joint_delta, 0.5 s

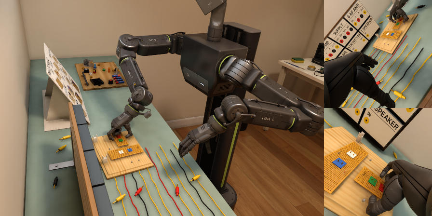R joints 94 5 -116 93 49 -67 110, 533 70 18, 5 8 -100, 100 -6 4, 31, tips 13 9 91, 13 69 92, 5 37 57, -9 35 48, -18 35 44. L joints 129 109 -124 131 83 -63 1, 378 362 116, 0 0 -100, -91 42 0, 81, tips 13 10 103, 18 -89 104, 3 -90 105, -11 -90 102, -24 -88 86. Torso joints 645. Base. Camera 883 915 679, -47 -74 -48, -86 50 8

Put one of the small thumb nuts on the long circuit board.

R557513525528558482476501t499500500i499501500m500500505r500500505l501498504 L501500502501501498500500 T499 B500500500
